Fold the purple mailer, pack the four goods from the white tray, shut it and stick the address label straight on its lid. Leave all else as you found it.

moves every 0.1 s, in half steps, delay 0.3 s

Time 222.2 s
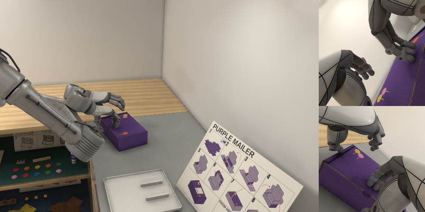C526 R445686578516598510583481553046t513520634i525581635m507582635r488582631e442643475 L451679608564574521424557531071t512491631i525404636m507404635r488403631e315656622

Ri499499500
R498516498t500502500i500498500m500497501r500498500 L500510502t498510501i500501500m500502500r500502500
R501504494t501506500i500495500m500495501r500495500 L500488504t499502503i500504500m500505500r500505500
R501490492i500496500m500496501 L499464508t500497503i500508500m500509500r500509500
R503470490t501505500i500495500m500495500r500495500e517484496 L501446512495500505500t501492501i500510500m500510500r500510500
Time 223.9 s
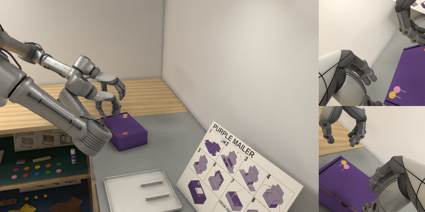C526 R447666574515598509583483553029t515528634i524574636m507574636r488575631e448637473 L450663616532595507407529523040t514478634i525423635m507421636r489421631e331618656

hold
Re506494499
R498500496 L501498494
R500498496
R500498496
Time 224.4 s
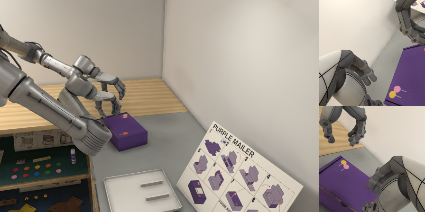C526 R447666574515598509583483553029t515528634i525574636m507574636r488575631e448637473 L450663616531595507407529523039t514477634i525422635m507421635r489421631e332618656

hold
L498500498
hold
R500498498500500502500
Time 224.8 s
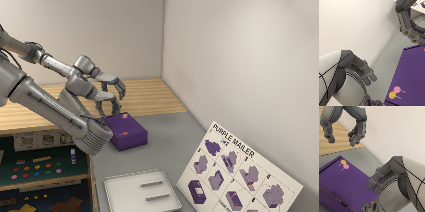C526 R448666574515599509583483553029t515528634i525574636m507574636r488575631e448636473 L451663616531595507407529523039t514477634i525422635m507421635r489421631e332618656

R504494497502500504500e495506495
R509490495501500506500e489514491
R511488493503500510500e483520488
R517486492505498513500e480524485
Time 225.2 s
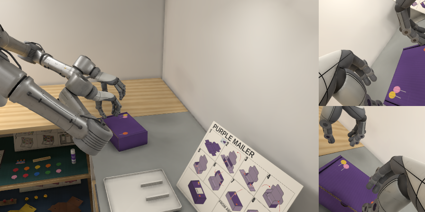C526 R448666574514599509583484553029t515528634i525574636m507574636r488575631e448636473 L450663616531595507407529523039t514477634i525422635m507421635r489421631e332619656

R524484489505498513500e474530481
R532482482506500515500e468532478
R540480473508500515500e463536473
R549480462510500515500e457538469
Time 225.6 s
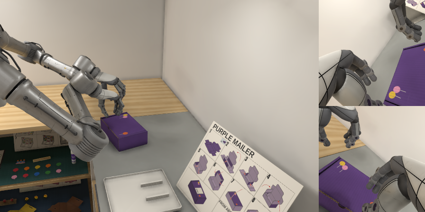C526 R451664573506599511584489554029t515528634i525574636m507574636r488575631e445640471 L450663616531595507407529523039t514477634i525422635m507421635r489421631e332619656

R557482448512502516500e452540466
R564484433514502514500e446540463
R573490416515504510500e441542459
R577496398515506508500e437540456
